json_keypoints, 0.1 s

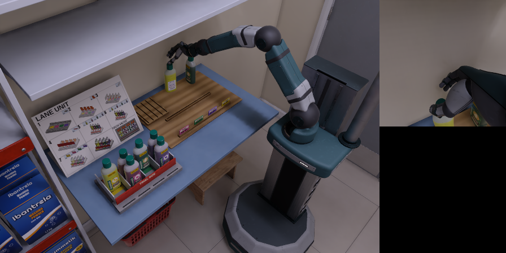R 161 -729 1078, 56 -45 -69, -63 -78 0, 47, tips 15 15 125, 21 77 126, 5 78 125. Base. Camera 1033 350 2022, -47 -50 -72, -73 68 1
{"arm": {"points": [93.4, -674.5, 1161.0, 181.9, -702.5, 1077.9, 139.8, -755.0, 1078.0], "thumb": [15.5, 15.4, 124.6], "index": [20.9, 77.5, 125.8], "middle": [4.5, 78.0, 125.4]}, "base": [0.0, 0.0, 0.000]}

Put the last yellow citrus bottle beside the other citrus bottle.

{"arm": {"points": [93.2, -674.7, 1141.9, 178.7, -706.6, 1058.8, 143.1, -751.1, 1058.9], "thumb": [15.5, 20.4, 124.6], "index": [20.9, 71.5, 125.8], "middle": [4.5, 73.0, 125.4]}}
